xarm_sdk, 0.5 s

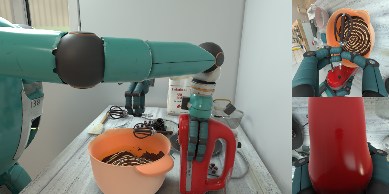R 592 -244 907, -8 2 -100, -27 -96 1, 70, tips 0 -43 146, 12 43 147, -12 46 147. L 446 -148 969, -26 -65 -72, 31 65 -70, 0, tips 0 9 130, 12 -5 131, -12 -6 130. Base. Camera 388 -770 1195, 14 95 -27, 99 -15 0
right.set_servo_cartesian([592.5, -243.6, 906.6, 179.6, 5.0, -15.6])
right.set_gripper_position(475)
right.move_thumb(0.0, -43.4, 145.8)
right.move_index(11.5, 42.7, 146.9)
right.move_middle(-11.5, 45.6, 146.7)
left.set_servo_cartesian([445.9, -147.8, 969.4, -135.7, 2.1, 156.4])
left.set_gripper_position(0)
left.move_thumb(0.0, 9.3, 129.7)
left.move_index(11.5, -5.3, 130.9)
left.move_middle(-11.5, -6.2, 130.3)
base.move(0.0, 0.0, 0.0)

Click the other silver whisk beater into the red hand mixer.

right.set_servo_cartesian([592.8, -244.1, 901.6, 179.7, 5.5, -15.5])
right.set_gripper_position(374)
right.move_thumb(0.0, -0.8, 131.4)
right.move_index(11.5, 8.5, 138.5)
right.move_middle(-11.5, 10.2, 139.4)
left.set_servo_cartesian([493.0, -198.5, 954.4, -129.8, 0.1, 163.8])
left.move_thumb(0.0, -12.3, 111.3)
left.move_index(11.5, 13.7, 115.9)
left.move_middle(-11.5, 12.7, 116.4)
base.move(-0.1, -0.1, 0.0)
